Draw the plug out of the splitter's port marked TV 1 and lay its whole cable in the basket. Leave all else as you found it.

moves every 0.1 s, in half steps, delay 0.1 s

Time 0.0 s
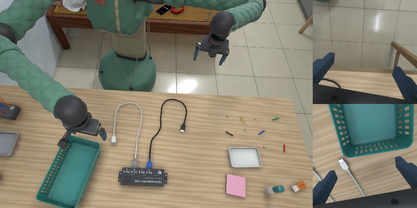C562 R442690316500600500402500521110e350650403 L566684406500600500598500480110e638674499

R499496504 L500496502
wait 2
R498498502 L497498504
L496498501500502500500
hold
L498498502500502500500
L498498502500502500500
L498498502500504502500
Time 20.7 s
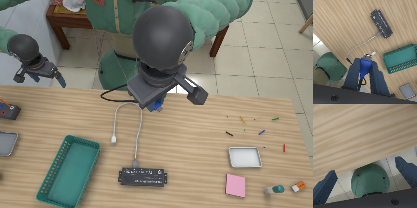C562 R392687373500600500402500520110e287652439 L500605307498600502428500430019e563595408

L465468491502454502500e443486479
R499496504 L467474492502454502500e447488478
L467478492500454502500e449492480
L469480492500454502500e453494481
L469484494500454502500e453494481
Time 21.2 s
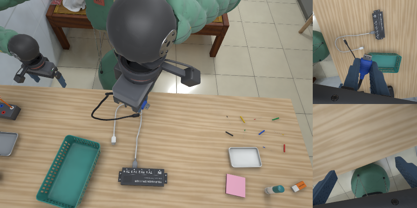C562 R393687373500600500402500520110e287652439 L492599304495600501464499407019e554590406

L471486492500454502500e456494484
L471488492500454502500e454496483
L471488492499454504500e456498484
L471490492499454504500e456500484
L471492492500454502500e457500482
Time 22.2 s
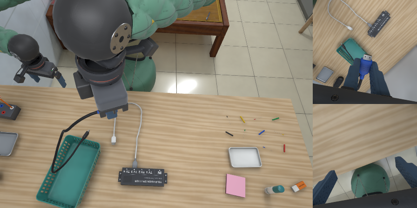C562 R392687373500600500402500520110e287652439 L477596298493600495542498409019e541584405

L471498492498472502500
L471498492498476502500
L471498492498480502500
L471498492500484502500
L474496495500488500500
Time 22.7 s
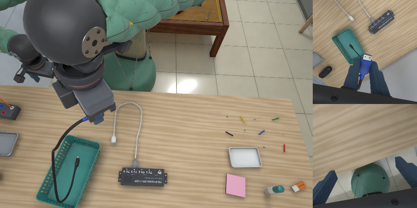C562 R392687373500600500402500520110e287652439 L469596295493599492560498420019e534583403

L482496497500492500500
L490496500
L498498502498498500500
hold
L501496504
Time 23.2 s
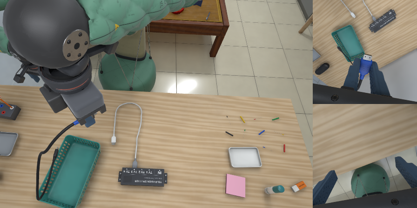C562 R392687373500600500402500520110e287652439 L466596294494599492564498423019e531583402

hold
hold
hold
L501498504
hold
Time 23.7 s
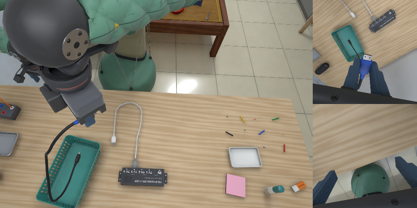C562 R392687373500600500402500520110e287652439 L466596294494599492564497423019e532583402

hold
hold
hold
hold
hold
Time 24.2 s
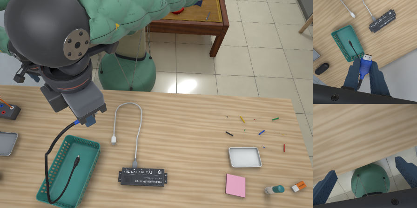C562 R392687373500600500402500520110e287652439 L467596294494599492564498423019e532583402

hold
hold
hold
hold
hold
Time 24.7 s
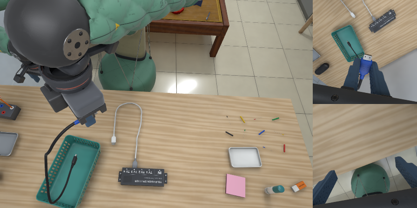C562 R392687373500600500402500520110e287652439 L467596294494599492564498423019e532583402

hold
hold
hold
hold
hold
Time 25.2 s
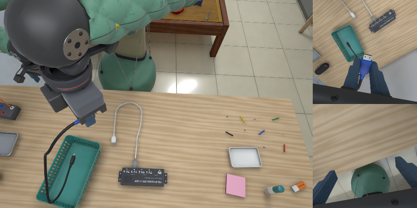C562 R392687373500600500402500520110e287652439 L467596294494599492564498423019e532583402

hold
hold
hold
hold
hold
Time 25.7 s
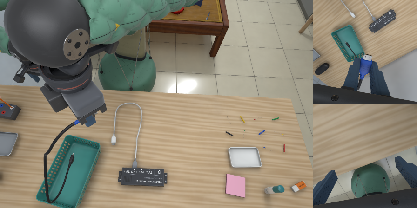C562 R392687373500600500402500520110e287652439 L467596294494599492564498423019e532583402

hold
hold
hold
hold
hold
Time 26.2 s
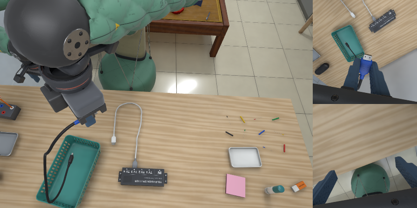C562 R392687373500600500402500520110e287652439 L467596294494599492564498423019e532583402

hold
hold
hold
hold
hold
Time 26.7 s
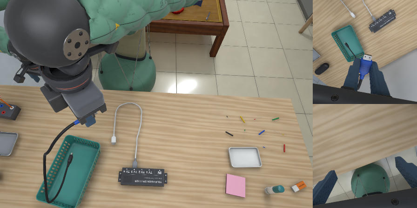C562 R392687373500600500402500520110e287652439 L467596294494599492564498423019e532583402

hold
hold
hold
L493518515500502500500
L487544528498504498500e515514495
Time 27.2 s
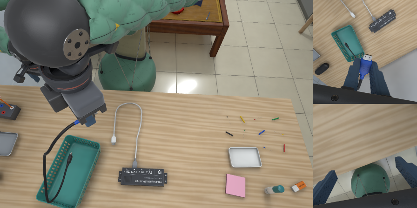C562 R392687373500600500402500520110e287652439 L466598295494599492563497422019e533584402

L480566539498506498500e529516497
L475578548498506498500e533520496
L470584551498506498500e530524491
L470586551498508498500e526524491
L470586549498508498500e520524490
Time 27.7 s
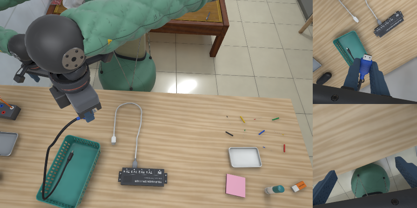C562 R392687373500600500402500520110e287652439 L459619306497599490558494419019e545586405

L473584548499506496500e512526488
L476584542499504496500e507526485
L479584537499502496500e501526482
L485586526501498496500e494528477
R500498502 L493584513503492494500e485530473
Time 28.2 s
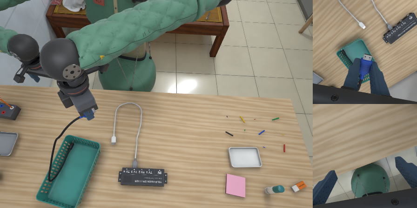C562 R392687373500600500402500520110e287652439 L453642316501599489556490418019e550590404

L500584498505482495500e475530469
L507576487505474495500e467530467
L505556483505468495500e463526469
L498542487505464497500e460520472
L494530491502462498500e458516474
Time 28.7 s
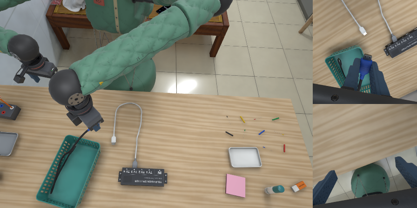C562 R392687373500600500402500520110e287652439 L454661313507600495574491433019e545594399

L494522491502462498500e461514478
L491518494502462500500e461514478
L489516494502462500500e464516477
L489514494502462500500e475536471
L489512496500462500500e478542467
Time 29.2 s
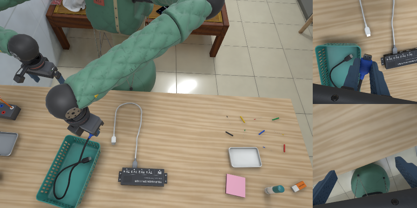C562 R392687373500600500402500520110e287652439 L451666310509600500592492462019e540596396

L489514496500462500500e472532474
L487510495500462500500e465516481
L484508497502462500500e463512483
L484508499500460500500
L484508497500460500500
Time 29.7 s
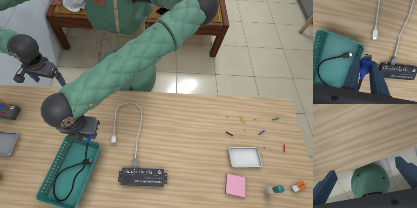C562 R392687373500600500402500520110e287652439 L447670309508600504600492497019e535599393

L482510497500462502500
L480510498502462502500
L480510498502462500500e472538474
L480510498500462500500e472538474
L480510498500462500500
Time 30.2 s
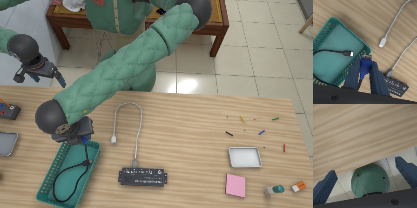C562 R392687373500600500402500520110e287652439 L442673307506600508595492532019e531602390

L476508499500460500500
L474508499502460500500
L474508499502462500500
L476508499500462500500e460512486
L474510499500460500500e462518485
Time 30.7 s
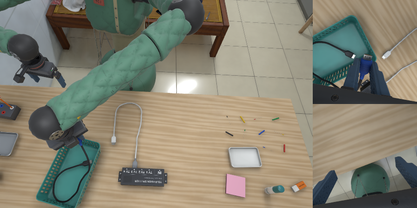C562 R392687373500600500402500520110e287652439 L435677306503599511577491563019e525603389

L473508501500462500500e474538477
L475514501500462500500
L476516499502462502500
L476518499502462502500
L477520502502462500500
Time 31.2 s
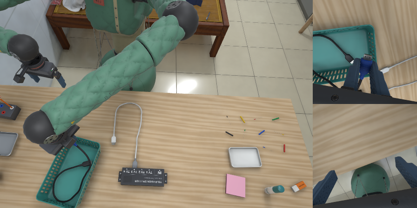C562 R392687373500600500402500520110e287652439 L428681306498599512551490585019e522607386

L479526502500460498500
L482530501500462500500
L484536501502460500500e477542479
L487536502502462500500e484548479
L494524501500476500500e485538483
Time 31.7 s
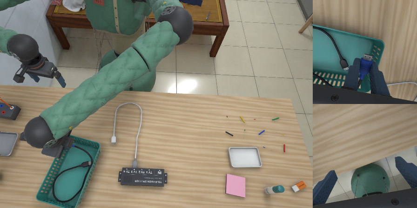C562 R392687373500600500402500520110e287652439 L423690306495599513518488598019e519612384

hold
hold
hold
hold
hold
L502498500
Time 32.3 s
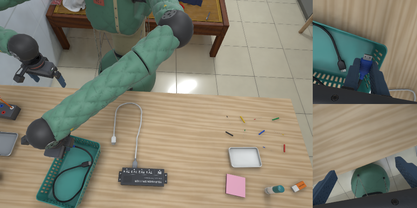C562 R392687373500600500402500520110e287652439 L423691306494599512514489598019e519613383

hold
hold
L502496500
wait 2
L502508502500492498500
L499520504502484498500
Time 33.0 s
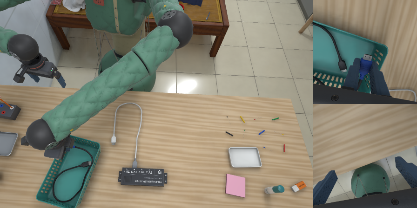C562 R392687373500600500402500520110e287652439 L423692305495599512512488599019e519613383

L495534503502478498500
L496544501502474500500
L497554504502470500500e481534484
L501556504502470498500e480532486
L501552504502472498500e480534486
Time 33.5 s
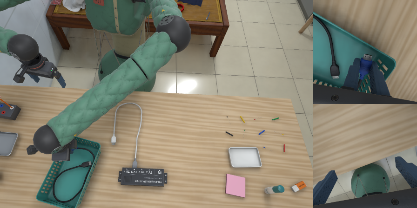C562 R392687373500600500402500520110e287652439 L421705306493599513488486598019e518617381

L501546504502476498500e482536486
L501534504502482500500e484530489
L501524504500486500500e484528489
L502512502500492500500e485524491
hold
